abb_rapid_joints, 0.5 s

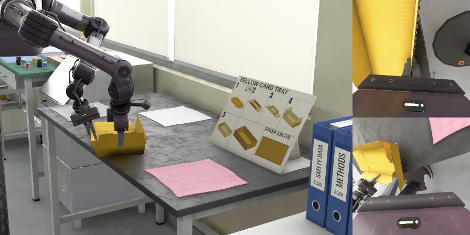R joints 76 73 -106 97 -51 18 -68, 410 -302 930, -2 45 -89, 2 -89 -45, 70. L joints 66 10 -123 101 -58 -49 91, 316 17 824, 32 1 -95, -95 -3 -32, 2. Torso joints 859. Base. Camera 342 -2146 1523, 14 95 -28, 99 -14 0
T_ROB_R: MoveAbsJ [76.2,72.6,-106.2,97.3,-51.5,17.5,-67.6], vmax, fine, tool0;
T_ROB_R: g_MoveTo 70.2;
T_ROB_L: MoveAbsJ [66.2,9.8,-122.6,101.0,-57.8,-48.6,91.3], vmax, fine, tool0;
T_ROB_L: g_MoveTo 2.4;
Set_torso [859.4];
Set_base [0.0,0.0,0.0];

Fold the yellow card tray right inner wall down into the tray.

T_ROB_R: MoveAbsJ [75.4,70.5,-109.8,94.2,-46.4,20.3,-68.1], vmax, fine, tool0;
T_ROB_L: MoveAbsJ [65.9,9.7,-123.1,99.8,-56.7,-47.4,90.1], vmax, fine, tool0;
T_ROB_L: g_MoveTo 0.0;
